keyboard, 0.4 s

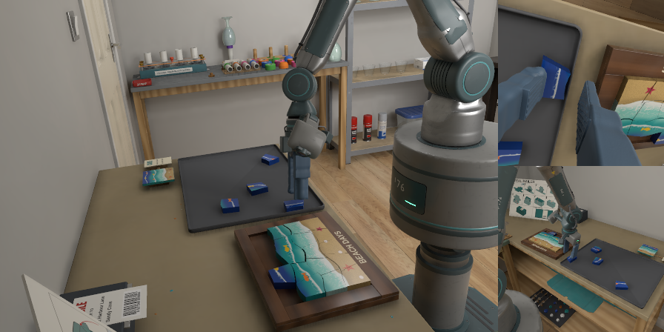R 84 460 870, -6 96 -28, 16 -27 -95, 39. Base. Camera 515, -3 40 92, 100 8 0

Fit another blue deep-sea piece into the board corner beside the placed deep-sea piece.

> a2 f4 w6 e2
